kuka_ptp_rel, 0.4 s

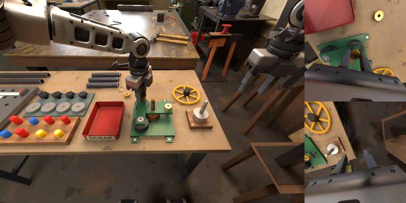R joints 128 63 -123 104 -74 88 -138, 420 -323 981, 0 0 -100, -10 -99 0, 50. L joints 109 12 -122 81 114 -67 124, 486 45 886, 0 0 -100, 90 -43 0, 28. Torso joints 359. Base. Head 0 46. Camera 121 0 1233, 70 0 -72, 0 -100 0

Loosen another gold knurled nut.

R: PTP_REL {A1 -0.05, A2 0.00, A3 -0.01, A4 -0.04, A5 -0.01, A6 -0.04, A7 -0.04}
L: PTP_REL {A1 1.00, A2 -1.03, A3 -1.80, A4 -0.50, A5 1.96, A6 1.10, A7 12.68}
L: GRIP(15.8)
